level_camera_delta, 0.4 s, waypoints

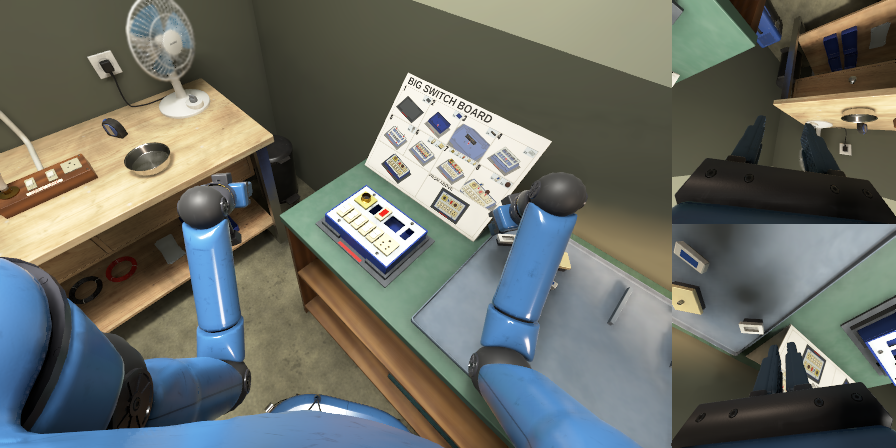R 387 581 420, 8 93 36, -98 14 -14, 12. L -242 535 502, -7 62 78, -100 0 -9, 50. Base. Camera 702, 0 80 60, 100 0 0

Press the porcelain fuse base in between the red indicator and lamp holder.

R510505504499501501528 L501500500 B500500500
